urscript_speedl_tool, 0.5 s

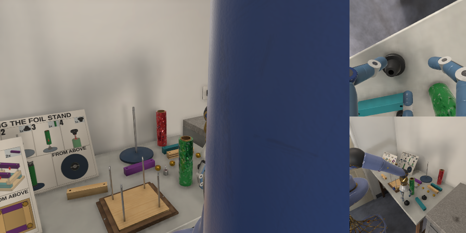R 130 472 711, 0 100 -1, -91 1 42, 73, tips 0 -45 147, 38 23 147, -38 23 147. Base. Camera 538, 0 30 95, 100 1 0

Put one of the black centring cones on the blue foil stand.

speedl(in_tool([-0.047, -0.082, -0.006, 0.00, 0.00, 0.00]), a=5)
rq_move(123)
set_thumb([0.000, 0.000, 0.000])
set_index([0.000, 0.000, 0.000])
set_middle([0.000, 0.000, 0.000])
set_base([0.000, 0.000, 0.000])
